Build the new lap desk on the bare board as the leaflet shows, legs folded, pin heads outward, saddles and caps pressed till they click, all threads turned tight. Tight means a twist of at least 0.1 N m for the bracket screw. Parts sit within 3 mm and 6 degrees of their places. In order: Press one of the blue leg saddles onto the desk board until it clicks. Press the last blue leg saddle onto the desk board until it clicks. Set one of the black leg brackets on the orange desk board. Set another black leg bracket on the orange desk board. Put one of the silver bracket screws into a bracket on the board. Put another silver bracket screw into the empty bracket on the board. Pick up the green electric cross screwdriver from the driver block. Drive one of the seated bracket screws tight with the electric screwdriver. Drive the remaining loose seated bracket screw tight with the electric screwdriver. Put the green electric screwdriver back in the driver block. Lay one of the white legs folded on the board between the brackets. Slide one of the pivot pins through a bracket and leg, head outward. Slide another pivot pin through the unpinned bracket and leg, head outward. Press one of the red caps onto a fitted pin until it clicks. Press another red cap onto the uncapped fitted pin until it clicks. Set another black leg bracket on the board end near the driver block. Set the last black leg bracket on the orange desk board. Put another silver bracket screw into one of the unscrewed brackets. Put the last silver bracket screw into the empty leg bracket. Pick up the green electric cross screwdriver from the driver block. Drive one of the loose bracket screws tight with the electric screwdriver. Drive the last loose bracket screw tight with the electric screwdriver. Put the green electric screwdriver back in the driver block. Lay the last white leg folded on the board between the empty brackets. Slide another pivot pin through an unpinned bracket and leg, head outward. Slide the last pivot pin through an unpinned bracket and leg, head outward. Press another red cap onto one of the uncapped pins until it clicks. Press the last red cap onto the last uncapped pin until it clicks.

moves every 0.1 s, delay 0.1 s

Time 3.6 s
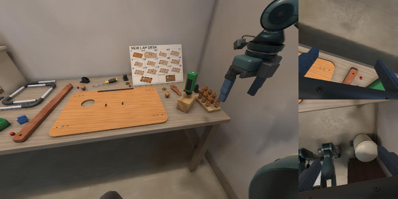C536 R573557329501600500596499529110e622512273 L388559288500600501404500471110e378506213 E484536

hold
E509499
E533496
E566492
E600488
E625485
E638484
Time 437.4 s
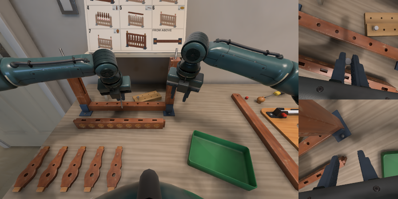C540 R529579344499597525595508471036e599540301 L468586349498592539599497512012e402533298 E500540

R453509521509489497500 L462499456481500499500e470498474
R454510523509489498500 L462499456481500499500e470500472
R456512525509489498500 L462500455481501499500
R458512528509489497500 L465500459483501499500
R460514531508489497500 L477501473489500499500
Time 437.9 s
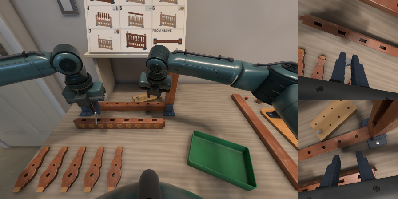C540 R505585356497592540599507492031e579540309 L448585326500600507599499512012e385534284 E500540

R462517533508489497500 L491501489495500500500
R467521535507489497500
R472521534507490497500
R484513522
R495505508
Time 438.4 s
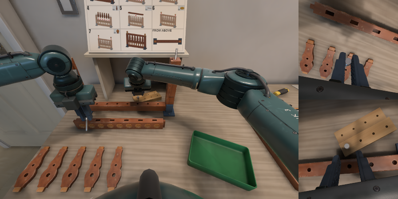C540 R487594372494586551599500511031e559545312 L445586321500600500599500511012e382535279 E500540

R502500502501500500500
hold
R501502502
R500509507
R500517513499500500500
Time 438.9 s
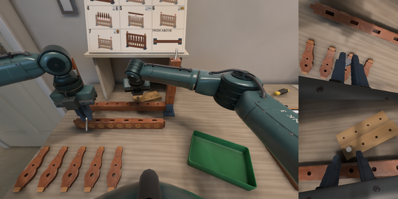C540 R487595374494586551599500511031e557546312 L444586322500600500599500511012e382535279 E500540

R500520514
R500518512
R500514510
R499512508
hold
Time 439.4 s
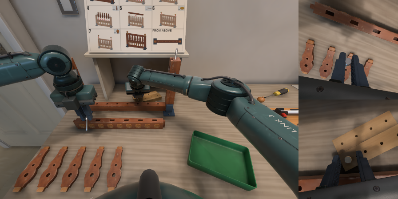C540 R487604380494586550599500511031e553551311 L444586322500600500599500511012e381535279 E500540

R500502501
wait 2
R500500501
R500500501500500500469
R499500501
hold
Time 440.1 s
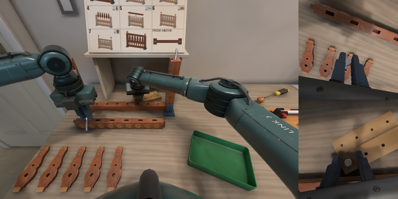C540 R487606381494586551599500511028e551552311 L444586322500600500599500511012e382535279 E500540

hold
hold
hold
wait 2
R500493500
R500487500e502489501
